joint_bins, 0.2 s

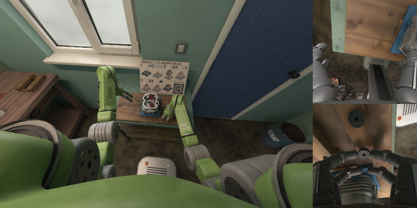R joints -15 -12 43 66 157 110 -4, 476 -30 45, 6 25 -97, -97 26 0, 18, tips 18 -18 131, 18 16 131, -18 13 129, -18 -13 129. L joints 14 -15 85 36 132 131 -143, 508 308 181, 3 1 -100, 16 -99 -1, 126, tips 19 83 142, 18 -82 142, -18 -82 142, -18 82 142. Torso joints 834. Base. Head 5 58. Camera 102 7 816, 53 5 -85, 9 -100 0

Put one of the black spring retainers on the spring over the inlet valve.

128 128 128 128 128 129 128 30 128 128 128 128 128 128 128 129 128 128 127 128 128 128 128 128 128 128 128 255 128 128 128 128 128 128 128 128 128 128 128 128 128 128 128 128 128 128
